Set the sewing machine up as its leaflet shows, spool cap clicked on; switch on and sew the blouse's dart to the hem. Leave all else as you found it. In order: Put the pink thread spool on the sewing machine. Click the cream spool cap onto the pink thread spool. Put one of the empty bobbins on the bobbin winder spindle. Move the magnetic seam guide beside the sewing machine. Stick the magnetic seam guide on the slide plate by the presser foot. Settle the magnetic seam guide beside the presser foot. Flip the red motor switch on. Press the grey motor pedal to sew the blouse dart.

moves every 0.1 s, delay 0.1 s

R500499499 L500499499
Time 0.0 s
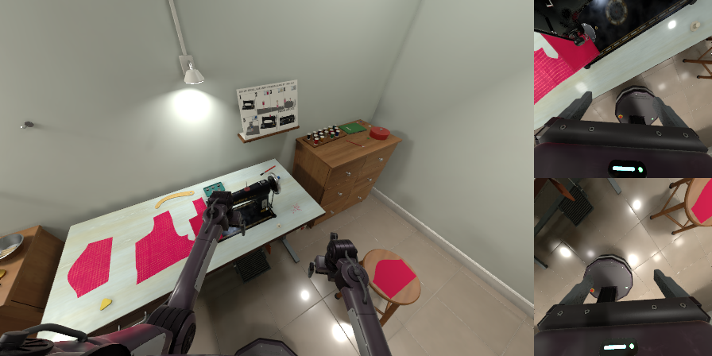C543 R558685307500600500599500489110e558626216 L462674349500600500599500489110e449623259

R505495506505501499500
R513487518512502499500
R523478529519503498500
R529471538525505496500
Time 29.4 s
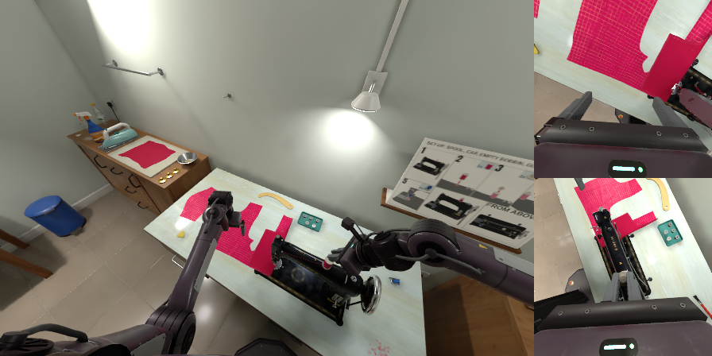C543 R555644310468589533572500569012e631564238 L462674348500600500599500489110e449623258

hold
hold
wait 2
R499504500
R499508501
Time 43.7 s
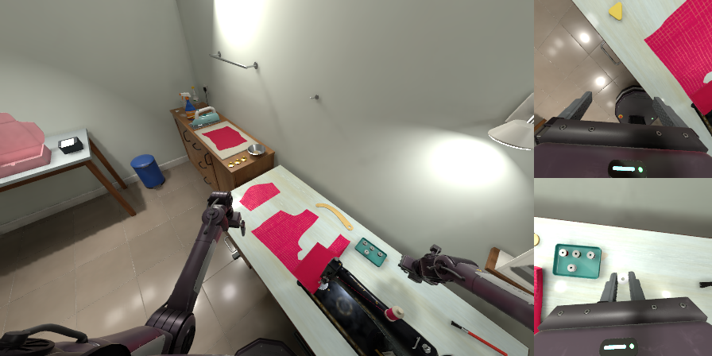C544 R652699317526592531578499437019e623582245 L463674347500600500599500489110e448623257

B470473459
B480482473
hold
hold
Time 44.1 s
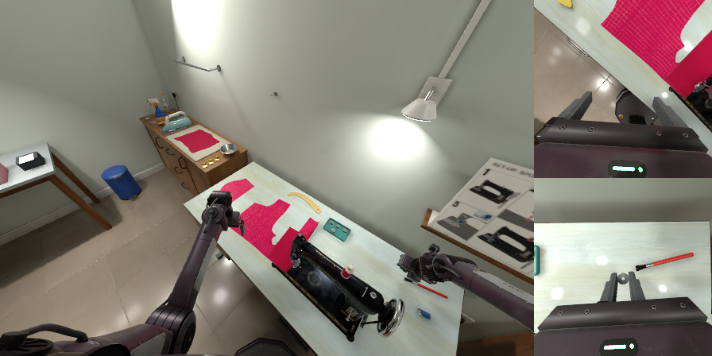C543 R649700321524591532578501438019e620583247 L459673350499600500599501489110e446623262

hold
hold
hold
hold
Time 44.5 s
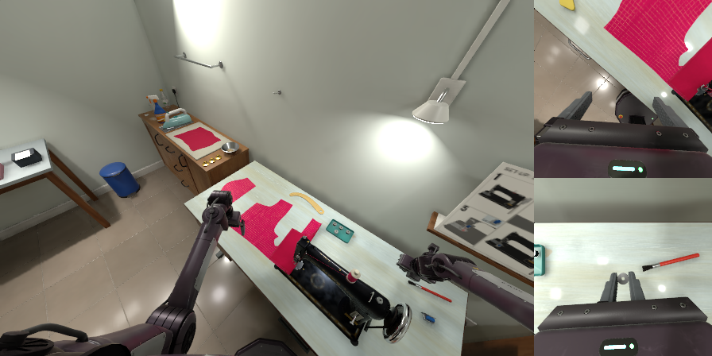C544 R651699319525592531578499438019e624582242 L462674348500600500599500489110e450622257

hold
hold
hold
hold
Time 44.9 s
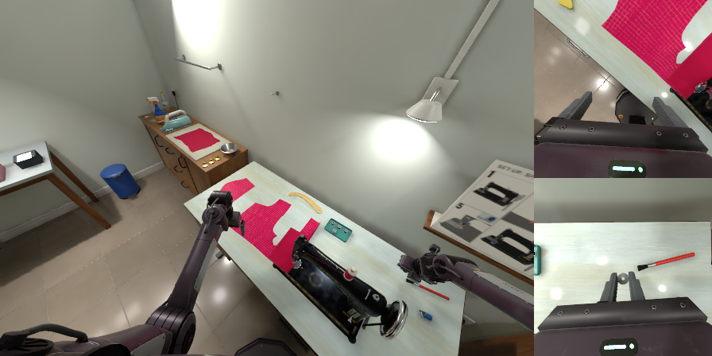C543 R651699319525592531578500438019e623582244 L461674349500600500599500489110e448623259

R496484499500495500500
R493468497500488500500
R489454497500483500500
R483446497500479500500
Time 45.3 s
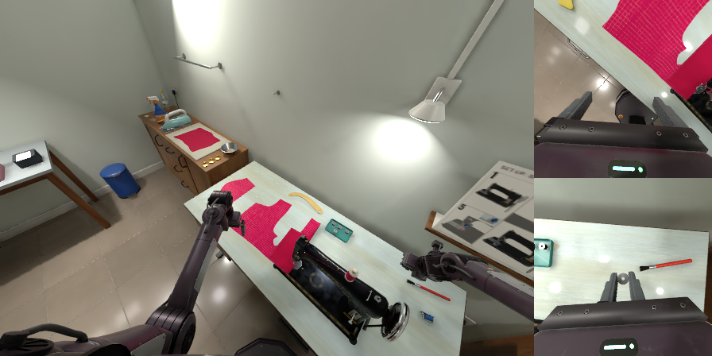C543 R648687319520592535587500451019e628574237 L462674348500600500599500489110e449623258

R474445493500475500500
R464450489500472500500
R455458483500470500500
R450467478500469501500
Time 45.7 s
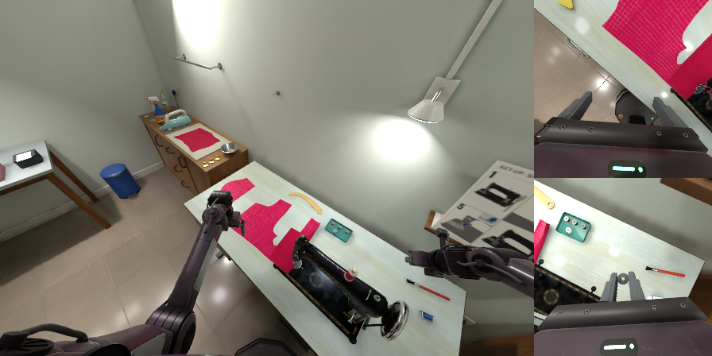C543 R634666314505592540599499489019e633558225 L462674349500600500599500489110e449623259

R446475474500470501500
R444480472500471500500
R444481471500471500500
R445481470499471500500
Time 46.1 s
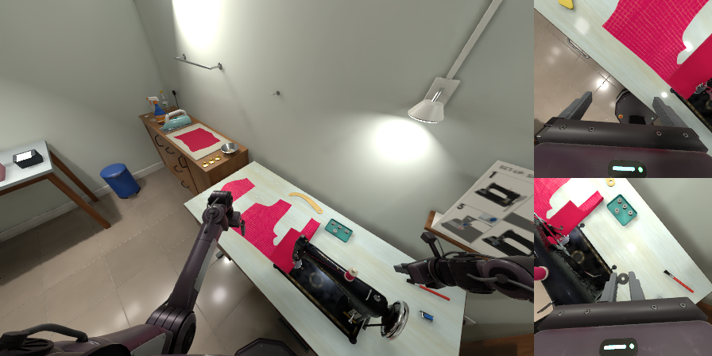C543 R613657305489592539596499528019e633551218 L462674349500600500599500489110e449623259

R449481468499472500500
R454482467500474501500
R465487469500479501500e497491489
R477495473500485500500e498494490
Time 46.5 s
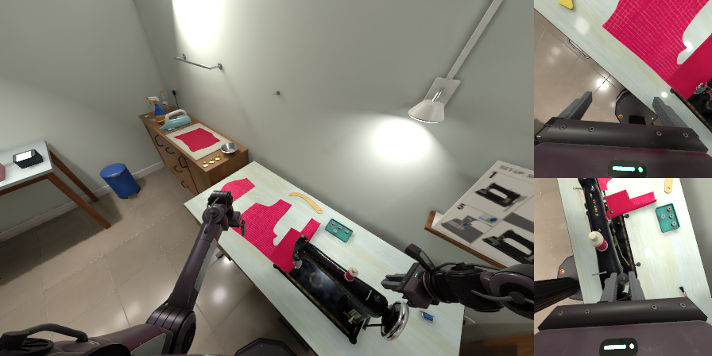C543 R592649291475592531577500564019e632544212 L462674349500600500599500489110e449623259

R487504483500491500500
R494510492
R498508497
R499502499500500500500
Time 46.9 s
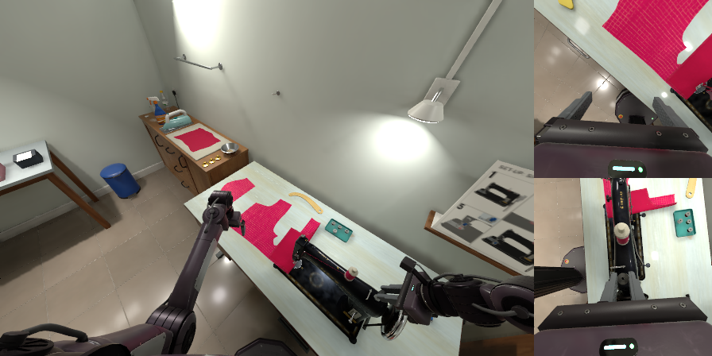C543 R588652285471592528569500572019e631543210 L462674349500600500599500489110e449623259

hold
hold
hold
hold
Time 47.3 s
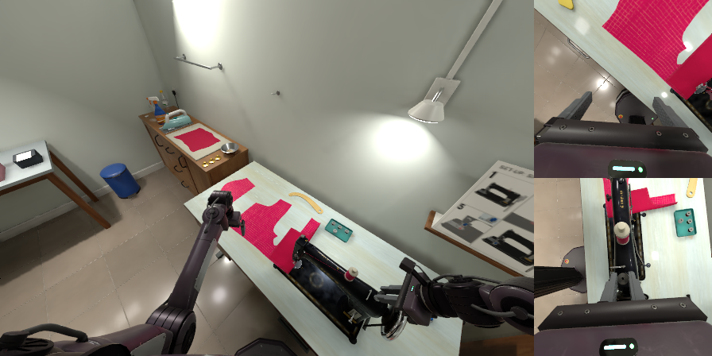C543 R588652285471592528569500572019e631543210 L462674349500600500599500489110e449623259

hold
hold
hold
R500503500
R500508500
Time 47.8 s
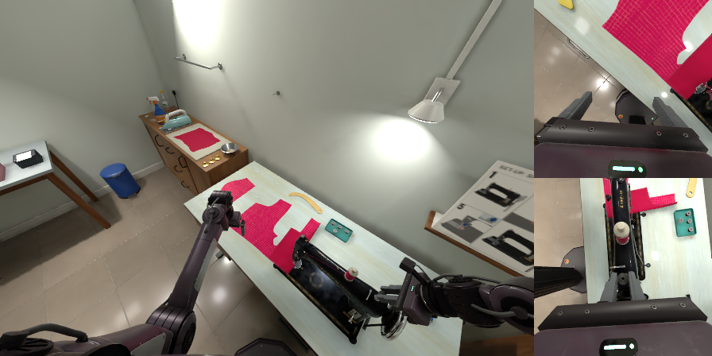C543 R588652285471592528569500572019e631543210 L462674349500600500599500489110e449623259

R500509500
R500507500
R499505499
R499504498
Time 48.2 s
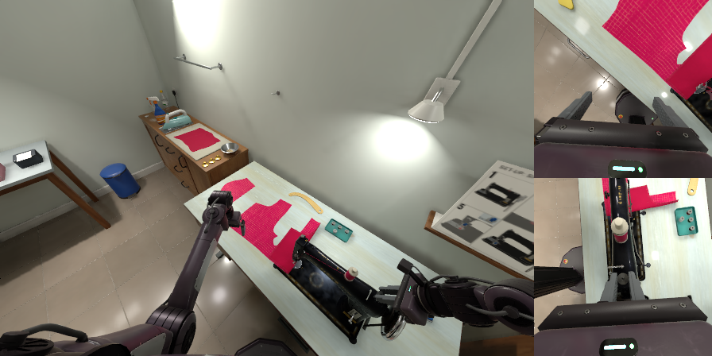C543 R588656286471592528569500572019e632545212 L462674349500600500599500489110e449623259

R499504499
R499504499
hold
hold
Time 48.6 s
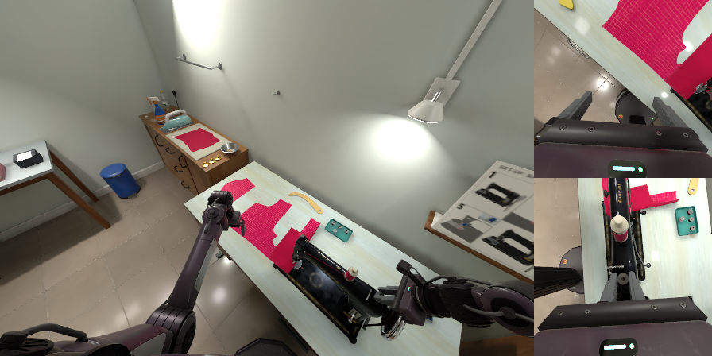C543 R588657286471591528569500572019e632546213 L462674349500600500599500489110e449623259

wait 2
R499501498
hold
R498500498
hold
R497501497
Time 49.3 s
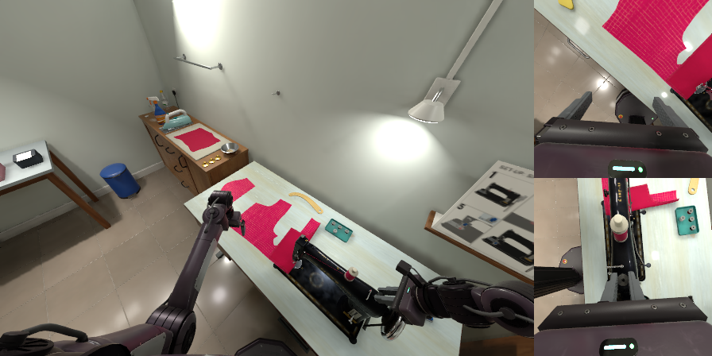C543 R588657285471592528569500572018e632546212 L462674349500600500599500489110e449623259

hold
R498502498
hold
R499503498
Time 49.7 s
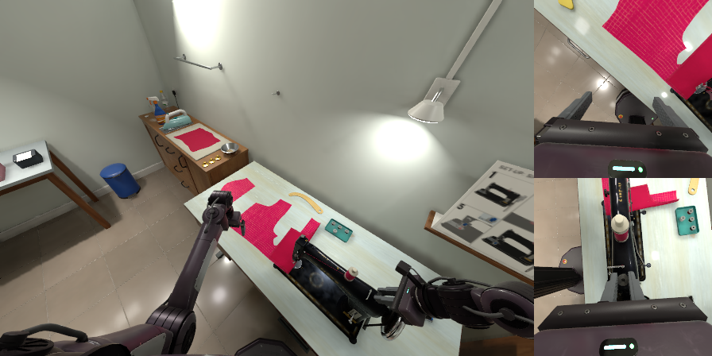C543 R588657285471592528569499572018e632546213 L462674349500600500599500489110e449623259

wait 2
R499502498
R499501498
R499500499
hold
R498501499
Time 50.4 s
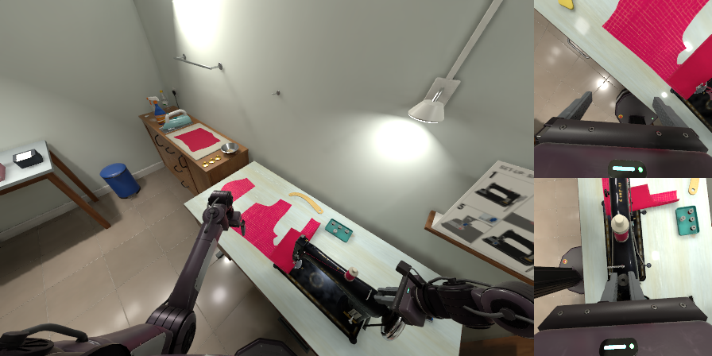C543 R588657285471592528569500572018e632546212 L462674349500600500599500489110e449623259

hold
R498502499
R498503499
hold
